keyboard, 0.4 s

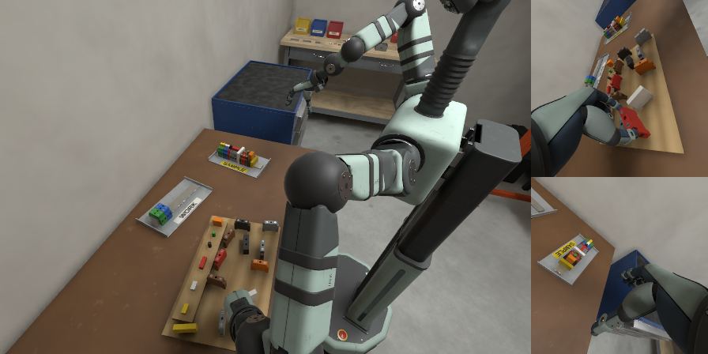R 151 440 887, 0 100 0, -82 0 58, 81, tips 13 -10 103, 18 89 104, 3 89 105, -11 90 102. L -17 608 196, 1 100 -1, 43 -1 -90, 24, tips 13 -14 105, 14 -63 106, 5 -37 57, -8 -34 51. Base. Camera 718, 3 68 74, 100 -5 0

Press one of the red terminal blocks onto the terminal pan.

L> a57 r14 w72 q8 x15 middle 0 0 -2 ring 0 0 -2
